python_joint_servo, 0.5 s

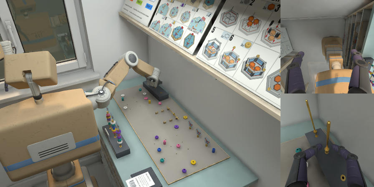R joints 122 46 120 84 53 -29 -106, 373 -771 95, 71 -43 -56, -51 -86 1, 25, tips 0 -22 146, 0 19 147. L joints 157 -8 -143 77 -37 75 -89, 398 98 320, 0 0 -100, 0 -100 0, 126, tips 0 75 146, 0 -74 147. Torso joints 474. Base. Camera -953 -87 1001, 77 -32 -56, -42 -91 -5
right.servo_j([2.121, 0.798, 2.101, 1.459, 0.922, -0.514, -1.851])
right.gripper.move(0.025)
right.move_thumb(0.000, -0.022, 0.146)
right.move_index(0.000, 0.019, 0.147)
left.servo_j([2.736, -0.140, -2.499, 1.348, -0.637, 1.315, -1.553])
left.gripper.move(0.126)
left.move_thumb(0.000, 0.075, 0.146)
left.move_index(0.000, -0.074, 0.147)
torso.move(0.474)
base.move(0.000, 0.000, 0.000)

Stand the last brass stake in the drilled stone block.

right.servo_j([2.158, 0.786, 2.047, 1.528, 0.976, -0.529, -1.904])
right.gripper.move(0.031)
right.move_thumb(0.000, -0.024, 0.146)
right.move_index(0.000, 0.024, 0.147)
left.servo_j([2.737, -0.139, -2.499, 1.349, -0.637, 1.314, -1.553])
